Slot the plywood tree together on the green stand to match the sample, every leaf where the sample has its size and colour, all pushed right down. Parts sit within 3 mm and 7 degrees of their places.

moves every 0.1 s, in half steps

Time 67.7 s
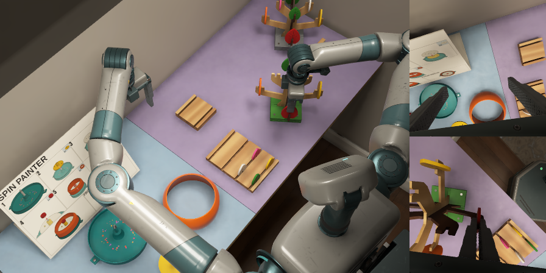C559 R563875497500600500492500400005e652804499 L435840467500600500574500567128e439790382

hold
hold
R502502499500500500517
hold
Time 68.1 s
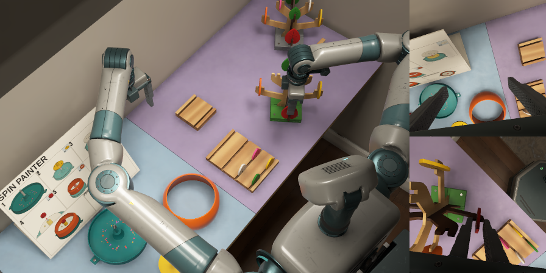C559 R564875497500600500492500400022e652805499 L435840467500600500574500567128e439790382

hold
R504490501
R504468501
R502436499499496502500
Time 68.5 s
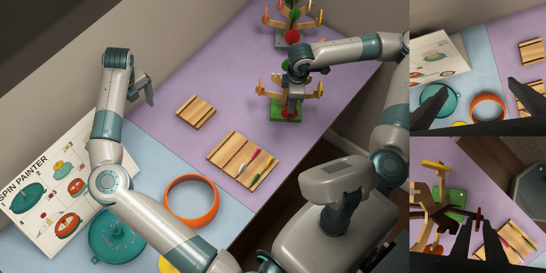C559 R564872497500600500492500400022e652804499 L435840467500600500574500567128e439790382

R499404496499490502500e470464508
R493392481500480500500e459454510
R483396461500472500500
R467434436501466498500
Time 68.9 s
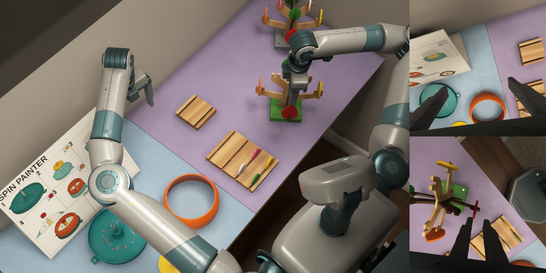C559 R562857494499600500501500400022e650797499 L435839467500600500574500567128e439790382

R455482415500460500500
R450528405498456499500
R450560405498454499500
R453576408498454499500e394518526
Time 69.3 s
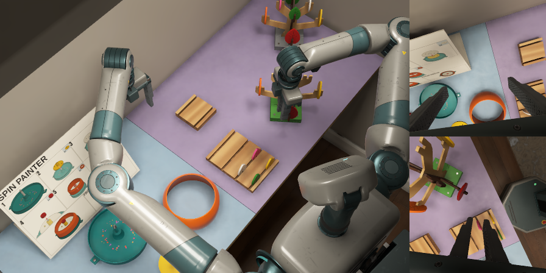C559 R553859478500600500528500404022e638795502 L435840467500600500574500567128e439790382

R455584413500454500500
R457586416499452502500
R457590416498452501500
R455592415498454501500
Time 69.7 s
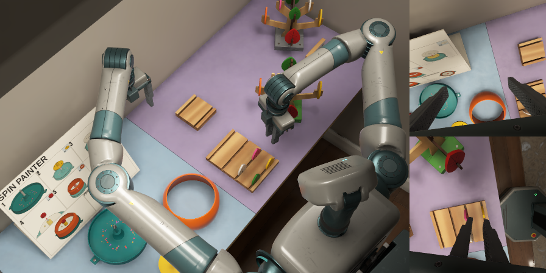C559 R545873464500600500553500415022e623799505 L435839467500600500574500567128e439791382

R455594413498454501500
R455590415499458502500
R456582418499462502500
R463570428499470502500
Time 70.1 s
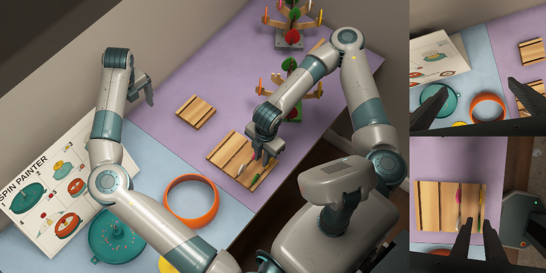C559 R538886452500600500570499429022e603809506 L435840467500600500574500567128e439790382

R475556446499478502500
R487538469499486502500
hold
hold
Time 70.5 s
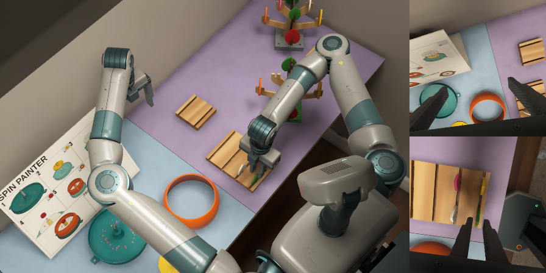C559 R534894446500600500577500437022e594814505 L435840467500600500574500567128e439790382

hold
hold
R501518496e489512496
R501536496502500501500e483520495
R501548496
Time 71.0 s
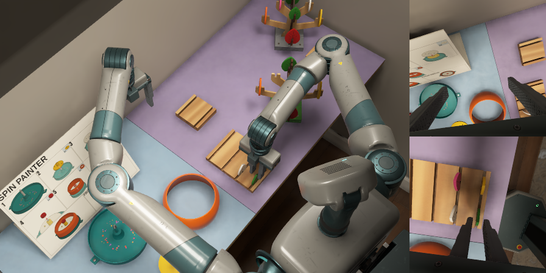C559 R534896445500600500577500437022e594815505 L435839467500600500574500567128e439790382

R502548499
R504532499
R504518499
hold
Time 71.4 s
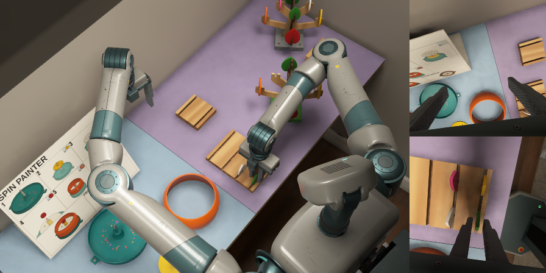C559 R534902445500600500577500437022e593819504 L435840467500600500574500567128e439790382

hold
hold
R502502499500500500478
hold
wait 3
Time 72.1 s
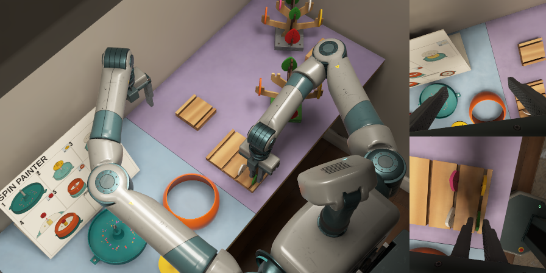C559 R534902445500600500577500437006e593819504 L435840467500600500574500567128e439790382

hold
hold
hold
R502490499
R502470499
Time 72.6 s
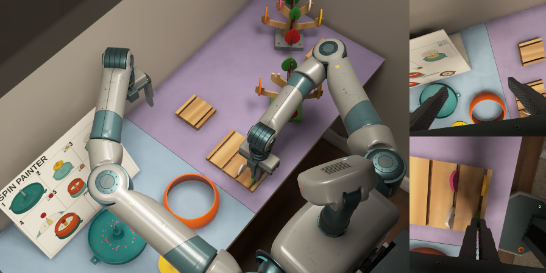C559 R534902445500600500577500437005e593819504 L435840467500600500574500567128e439790382

R506440506500506500500
R513414521500516500500
R523398541500526500500
R534396561500534500500
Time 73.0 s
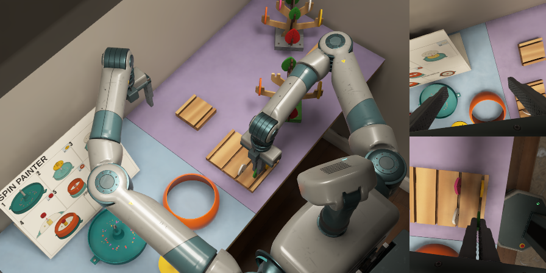C559 R534892447500600500574501433005e598811505 L435840467500600500574500567128e439790382

R543402578500538500500
R546408589500542500500
R549414594500544500500
R548416596501544498500e590462494
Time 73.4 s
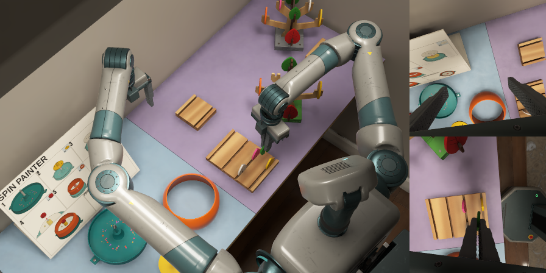C559 R542873462499600500555501417005e616801506 L435840467500600500574500567128e439790382

R550418597501546498500e583464490
R549420599501546498500e575466487
R551422599500546500500e565474484
R552424602500546500500e557484486
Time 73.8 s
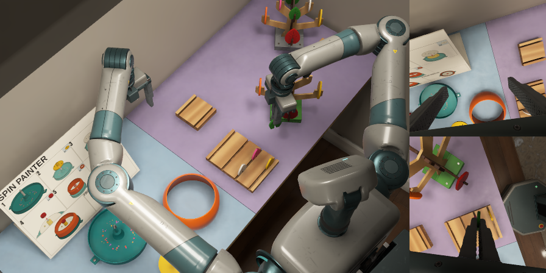C559 R549861476500600500534500406005e634795503 L435840467500600500574500567128e439790382

R554428604502544499500e548486487
R553432606502542499500
R553446606502540499500
R551464606500536500500
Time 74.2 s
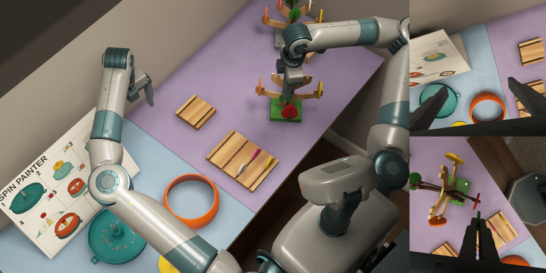C559 R558848496500600500507500400005e645793500 L435840467500600500574500567128e439791382

R546490589500528500500
R534514565502520499500
R520524536502512499500
R510520516
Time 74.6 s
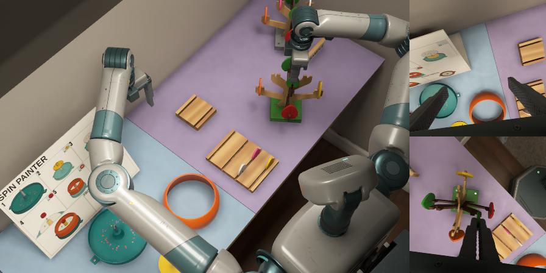C559 R564848508500600500493500400005e651795498 L435840467500600500574500567128e439791382

hold
hold
hold
hold
R503506497
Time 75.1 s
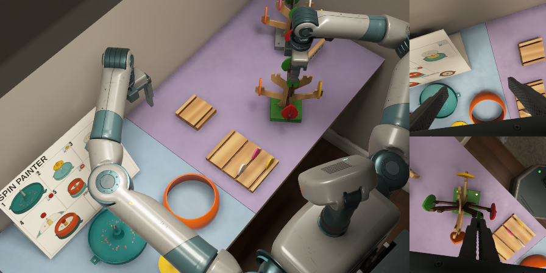C559 R564849509500600500492500400005e651796498 L435840467500600500574500567128e439791382

R505510497499500502500
R505512497
R504514499
R504514499
